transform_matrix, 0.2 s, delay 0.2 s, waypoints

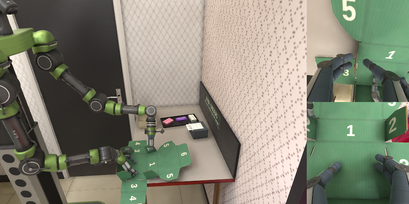R 532 -31 882, 65 0 -76, 9 -99 7, 83, tips 0 -51 145, 12 49 147, -12 49 147. L 639 101 930, -7 0 -100, 0 -100 0, 24, tips 0 21 146, 12 -20 147, -12 -21 146. Base. Camera 693 -974 1797, -2 89 -45, 100 -2 -6
right matrix: 0.753 0.089 0.652 0.532 0.115 -0.993 0.003 -0.031 0.648 0.073 -0.758 0.882; gripper: 0.083; thumb: 0.000 -0.051 0.145; index: 0.012 0.049 0.147; middle: -0.012 0.049 0.147
left matrix: 0.997 0.003 -0.073 0.639 0.003 -1.000 0.005 0.101 -0.073 -0.005 -0.997 0.930; gripper: 0.024; thumb: 0.000 0.021 0.146; index: 0.012 -0.020 0.147; middle: -0.012 -0.021 0.146
base: 0.000 0.000 0.000

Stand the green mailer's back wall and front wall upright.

right matrix: 0.761 0.086 0.643 0.530 0.134 -0.991 -0.027 -0.034 0.635 0.107 -0.765 0.872; gripper: 0.082; thumb: 0.000 -0.051 0.146
left matrix: 0.998 0.003 -0.068 0.637 0.003 -1.000 0.002 0.102 -0.068 -0.002 -0.998 0.930; gripper: 0.011; thumb: 0.000 0.013 0.146; index: 0.012 -0.013 0.147; middle: -0.012 -0.016 0.146
